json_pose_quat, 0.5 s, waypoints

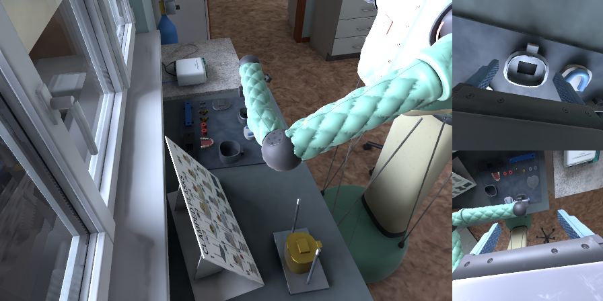R 633 -335 609, 0 0 -100, 0 -100 0, 110. L 541 -262 54, 0 0 -100, 6 100 0, 106. Camera 792 831 882, -9 -72 -69, -99 17 -4
{"right": {"position": [0.633, -0.335, 0.609], "rotation": [0.001, -1.000, 0.000, 0.001], "gripper": 0.110}, "left": {"position": [0.541, -0.262, 0.054], "rotation": [0.002, -0.030, -1.000, 0.001], "gripper": 0.106}}

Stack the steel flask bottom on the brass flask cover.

{"left": {"position": [0.541, -0.262, 0.026], "rotation": [0.002, -0.032, -0.999, 0.001], "gripper": 0.107}}
